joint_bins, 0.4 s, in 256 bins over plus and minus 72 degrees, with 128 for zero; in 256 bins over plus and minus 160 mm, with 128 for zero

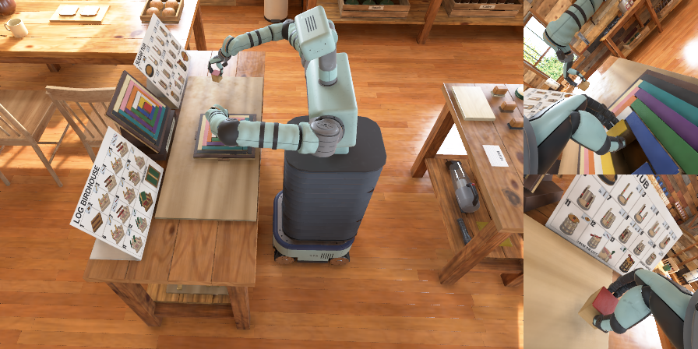R joints 34 79 -29 101 71 -76 79, 533 -450 886, 0 0 -100, 92 -40 0, 34, tips 13 15 104, 18 62 105, 3 62 105. L joints 105 26 -107 86 -51 21 135, 457 -115 862, -3 -11 -99, -4 99 -11, 19, tips 11 -21 105, 19 -52 106, 4 -53 105. Torso joints 219. Base. Camera 256 1052 2048, 2 -60 -80, -100 -3 -1

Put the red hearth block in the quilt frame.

141 120 120 157 131 100 154 63 128 128 128 128 128 128 128 128 128 134 133 128 133 129 131 129 116 129 134 128 128 120 128 128 121 128 128 128 128 128
